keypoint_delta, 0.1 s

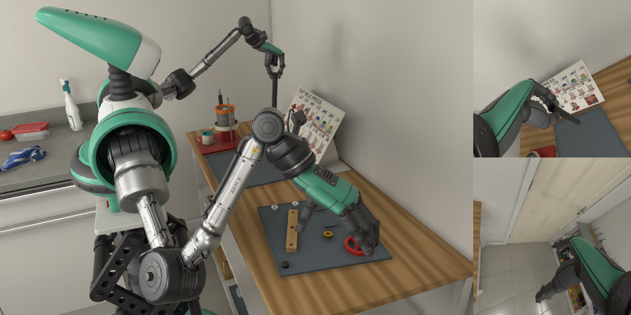R 131 421 531, -1 100 0, 91 0 -41, 96, tips 15 -12 123, 21 106 124, 4 106 125, -13 107 122, -28 104 102. L 117 396 1492, 0 100 -1, -91 0 -41, 10, tips 15 -33 124, 23 -58 126, 5 -59 125, -10 -42 56, -22 -42 51. Base. Camera 816, -4 44 90, 100 8 0

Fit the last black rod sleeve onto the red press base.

R500500500 L470481548510501503490501497t503480493i497514495m500508496r500500500l500500500 B500500500
